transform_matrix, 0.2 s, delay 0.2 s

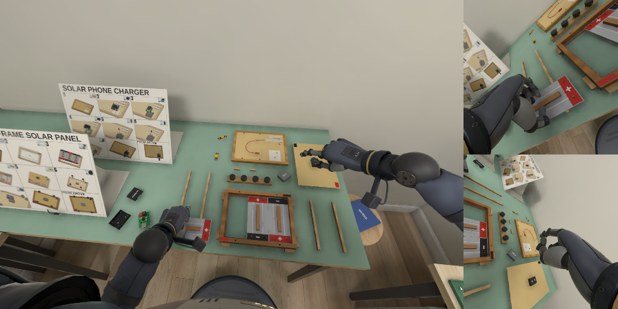R 493 -229 190, 33 8 -94, 57 78 27, 0, tips 32 78 94, 29 109 121, 5 40 64, -10 37 59, -22 38 54. L 319 182 19, 0 0 -100, -100 -2 0, 12, tips 17 -28 107, 18 -66 108, 7 -44 74, -10 -40 66, -21 -39 60. Base. Camera 125 8 677, 62 6 -79, 10 -99 0
right matrix: -0.752 0.569 0.332 0.493 0.624 0.777 0.084 -0.229 -0.210 0.270 -0.940 0.190; gripper: 0.000; thumb: 0.032 0.078 0.094; index: 0.029 0.109 0.121; middle: 0.005 0.040 0.064; ring: -0.010 0.037 0.059; little: -0.022 0.038 0.054
left matrix: 0.015 -1.000 0.004 0.319 -1.000 -0.015 -0.002 0.182 0.002 -0.004 -1.000 0.019; gripper: 0.012; thumb: 0.017 -0.028 0.107; index: 0.018 -0.066 0.108; middle: 0.007 -0.044 0.074; ring: -0.010 -0.040 0.066; little: -0.021 -0.039 0.060
base: 0.000 0.000 0.000

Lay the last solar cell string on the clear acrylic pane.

right index: 0.028 0.109 0.121; little: -0.022 0.038 0.055
left matrix: 0.021 -1.000 0.001 0.319 -1.000 -0.021 -0.002 0.183 0.002 -0.001 -1.000 0.005
